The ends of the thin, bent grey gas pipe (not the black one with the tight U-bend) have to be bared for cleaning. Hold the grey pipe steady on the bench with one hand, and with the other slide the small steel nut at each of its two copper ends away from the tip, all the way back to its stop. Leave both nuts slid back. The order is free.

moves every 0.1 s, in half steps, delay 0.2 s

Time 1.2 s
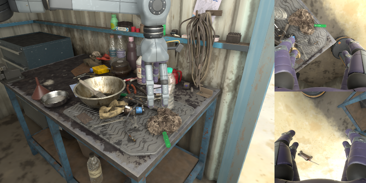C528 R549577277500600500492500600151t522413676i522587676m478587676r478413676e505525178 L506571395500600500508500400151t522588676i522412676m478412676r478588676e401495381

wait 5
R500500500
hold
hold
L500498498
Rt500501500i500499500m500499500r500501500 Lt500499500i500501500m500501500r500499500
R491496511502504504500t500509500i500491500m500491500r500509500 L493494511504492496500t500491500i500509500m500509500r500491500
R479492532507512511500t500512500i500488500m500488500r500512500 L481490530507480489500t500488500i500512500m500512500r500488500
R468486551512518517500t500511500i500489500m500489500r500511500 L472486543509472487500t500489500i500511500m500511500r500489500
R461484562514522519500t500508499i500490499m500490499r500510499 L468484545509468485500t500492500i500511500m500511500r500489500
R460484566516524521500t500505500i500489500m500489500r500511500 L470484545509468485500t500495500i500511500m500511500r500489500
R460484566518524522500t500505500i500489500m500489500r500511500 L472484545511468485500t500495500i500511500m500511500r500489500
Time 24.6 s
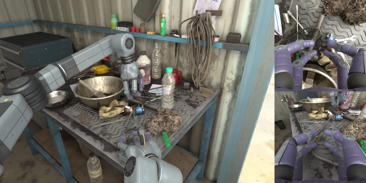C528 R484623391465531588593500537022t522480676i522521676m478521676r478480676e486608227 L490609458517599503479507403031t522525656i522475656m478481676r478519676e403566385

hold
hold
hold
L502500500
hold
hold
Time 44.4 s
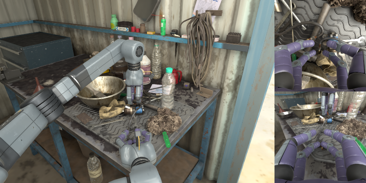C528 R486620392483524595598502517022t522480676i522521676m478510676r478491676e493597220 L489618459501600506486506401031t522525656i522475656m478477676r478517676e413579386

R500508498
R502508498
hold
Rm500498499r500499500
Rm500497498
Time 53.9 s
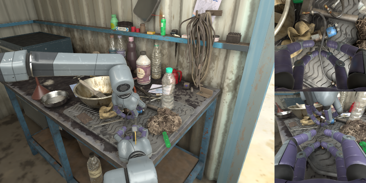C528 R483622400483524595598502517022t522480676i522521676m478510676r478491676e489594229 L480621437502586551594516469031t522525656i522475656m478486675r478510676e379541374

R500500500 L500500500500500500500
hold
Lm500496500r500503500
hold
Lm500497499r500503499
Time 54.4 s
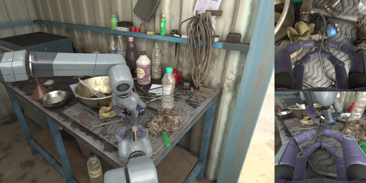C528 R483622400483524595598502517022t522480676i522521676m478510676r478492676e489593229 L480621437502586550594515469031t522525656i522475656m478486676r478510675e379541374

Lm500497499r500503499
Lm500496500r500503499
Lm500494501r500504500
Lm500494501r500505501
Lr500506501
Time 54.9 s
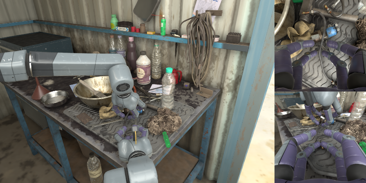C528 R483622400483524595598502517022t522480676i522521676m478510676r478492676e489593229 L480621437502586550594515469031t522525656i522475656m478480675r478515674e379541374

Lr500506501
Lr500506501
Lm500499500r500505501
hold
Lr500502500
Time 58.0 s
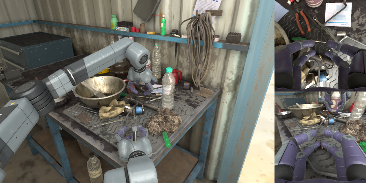C528 R483622400483524595598502517022t522480676i522521676m478510676r478490677e489593229 L497612478504586550597509477031t522525656i522475656m478475676r478525676e407572386

L500498498
Rm500499500r500499499 Lm500503501r500497501
Rr500500499
Rm500500501r500501500 Lm500503501r500497501
Rm500501500 Lm500503501r500497501
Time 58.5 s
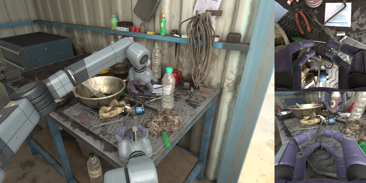C528 R483622400483524595598502517022t522480676i522521676m478509676r478490676e489593229 L497612478504586550597509477031t522525656i522475656m478476676r478524676e407572386

Lm500503501r500497501
Rm500501499 Lm500503501r500496501
Lm500504500r500495500
Lm500505499r500494499
Lm500506499r500494499
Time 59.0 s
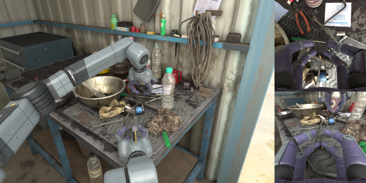C528 R483622400483524595598502517022t522480676i522521676m478510676r478490676e489593229 L497612478504586550597509477031t522525656i522475656m478480678r478520678e407572386

Rm500499500r500501501 Lm500506499r500494499
Lm500505499r500494499
Rm500498500 Lm500505499r500496499
Rr500501499
Rm500497500r500500499
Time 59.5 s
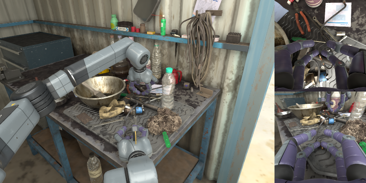C528 R483622400483524595598502517022t522480676i522521676m478510676r478490677e489593229 L497612478504586550597509477031t522525656i522475656m478488676r478511677e407572386

Rr500498499
hold
Rm500499499r500499499 L498498498
Rm500500499r500501500
Rm500502499
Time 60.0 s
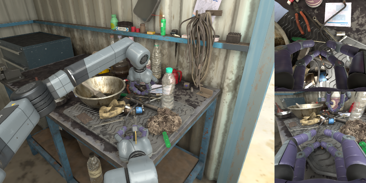C528 R483622400483524595598502517022t522480676i522521676m478508676r478489676e489593229 L497612478504586550597509477031t522525656i522475656m478491676r478510676e407572386

Rm500503499
Rm500503500r500501500
Rm500503501r500502500 L499496490500502498500e486468497
Rm500500501r500503500 L496494476500506496500e465432491
L489492465500508496500e454418484
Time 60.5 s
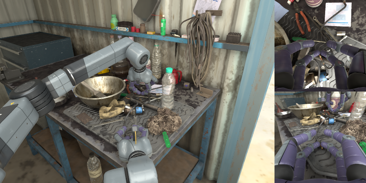C528 R483622400483524595598502517022t522480676i522521676m478511675r478490676e489593229 L497612478504586550597509477031t522525656i522475656m478491676r478510676e407571386

Rm500498500r500504499 L482492451497512494500e446420479
Rm500498500r500503498 L479494442495516492500e435432474
Rm500497500r500500499 L479494440495514490500
Rm500496499r500499499 L481496441495512492500
R502500498m500495499r500497500 L484508451496508496500
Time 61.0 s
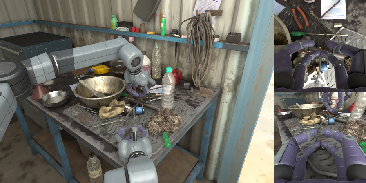C528 R483622400482524595598502518022t522480676i522521676m478511676r478492676e489593229 L494610467513586549595504468031t522525656i522475656m478491676r478510676e394551381

R504500498m500495498 L489520465
R504500498r500499500 L494520478
R502502498m500499499r500501501e498516496 L497514488
Rm500502499r500503500e496522498 L497506494
R502502500m500504500 L498502496
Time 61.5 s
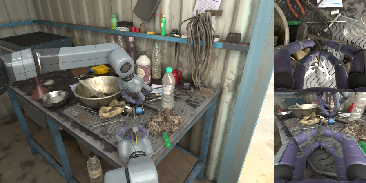C528 R483622400483524595598502517022t522480676i522521676m478507675r478489676e489595229 L490614455519587546593500462031t522525656i522475656m478491676r478510676e384545377

R500500502m500505500r500504499
R500500504m500505502r500505499
Rm500502502 Lr500499499
R500500500m500498501
Rr500501499
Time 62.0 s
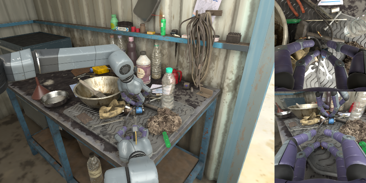C528 R483622400483524595598502517022t522480676i522521676m478513676r478491676e489596229 L490614455519587546593500462031t522525656i522475656m478491676r478510676e383544377

Rm500495498r500499499
Rm500493497r500497500 L500500500
R500496500m500492497r500496500
R500492498m500493497r500497500 Lr500500501
R496492496r500499500 Lr500501501
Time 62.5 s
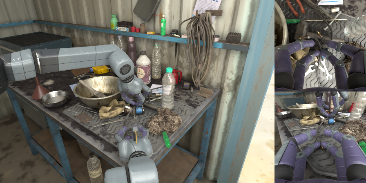C528 R483622400483524595598502517022t522480676i522521676m478508675r478490676e489596229 L490614455519587546593500462031t522525656i522475656m478491676r478509675e384544377

R491492495m500501500r500501500
Rm500503501r500502500
Rm500504502r500503500
Rr500502500
Lr500499500
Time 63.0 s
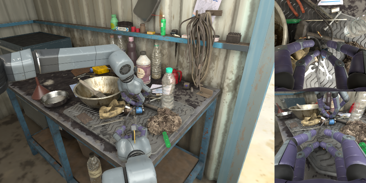C528 R482621399483524595598502517022t522480676i522521676m478508675r478489676e489597228 L490614455519587546593500462031t522525656i522475656m478491676r478510676e384544377

L500500498
R496500500
R494502501 Lr500500499
R494502503
R494500505
Rm500501500
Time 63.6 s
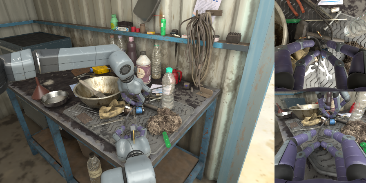C528 R481621400483524595598502517022t522480676i522521676m478509676r478490676e488598228 L490614455519587546593500462031t522525656i522475656m478491676r478510676e384544377

hold
Rm500501500 Lr500500501
hold
Rm500501500 Lr500499501
hold
Rm500511500r500490500
R502496498t500492500i500508500m500523500r500481500 Lr500499499
R502488496t500483500i500516500m500532499r500474500
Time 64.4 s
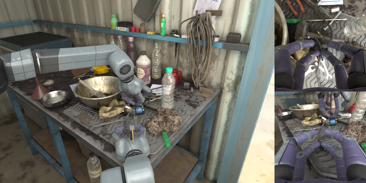C528 R481621400483524595598502517022t522480676i522521676m478510676r478490676e488598229 L490614455519587546593500462031t522525656i522475656m478491676r478509677e384544377

R503472494t500477500i500523500m500528500r500473500 L500496500r500500499
R505460490m500516500 L500490502
R506452473 L505480508500494496500
R510448455 L509474513499486492500
R518450436 L518480518499478488500
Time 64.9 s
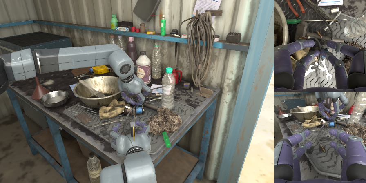C528 R482616399483524595598502517064t522458676i522541676m478544676r478459676e490597227 L490614455519587546593500462031t522525656i522475656m478491676r478509676e384544377

R519450426e536488433 L524492522497472486500
R518454428e534480431 L526502524497470486500
R514460436e527480439 L526506524499470486500
R511464447e520484450 L518512518499476488500
R508472459e515482461 L511518511499486492500
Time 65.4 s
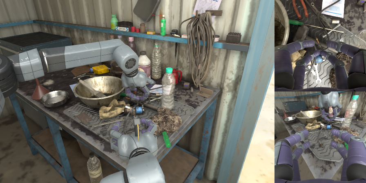C528 R487601380483524596599502517070t522455676i522545676m478545676r478456676e499594207 L496610461518586548598487486031t522525656i522475656m478491676r478509676e391549380

R504486478 L504512504
R501494492
L500500500
hold
L500498500500498500500
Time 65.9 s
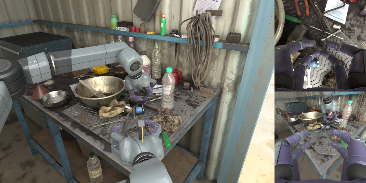C528 R488596373483524595598502517070t522455676i522545676m478545676r478456676e501592202 L498613464517585549598483496031t522525656i522475656m478491676r478509676e393550381

hold
R497506506 L498494496500504502500
R488518521 L493484493503512506500
R477530534 L489480489503518508500
R472538543 L482484484501524512500
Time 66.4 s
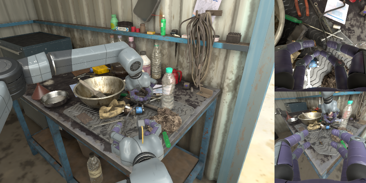C528 R488596373483524595598502517070t522455676i522545676m478545676r478456676e501592202 L498613463517585549598483495031t522525656i522475656m478491676r478509676e393550381

R470542549 L478492480501526514500
R468544551 L480498478503526512500
R468544549e470530549 L480508478503524512500
R470544547e470526547 L484516481501520510500
R476542542e470526541 L489520487501514508500
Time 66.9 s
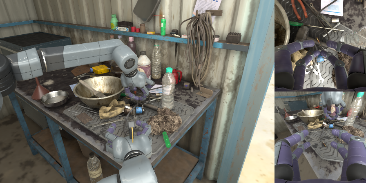C528 R481607386482524595598502518070t522455676i522545676m478545676r478456676e495600215 L493610459519586548596494473031t522525656i522475656m478491676r478509676e387545378

R479538534e473524533 L495518490
R484532522e478522522 L497514494
R489524513e483518516 L500508496
R493516509e489510509
Re496504504
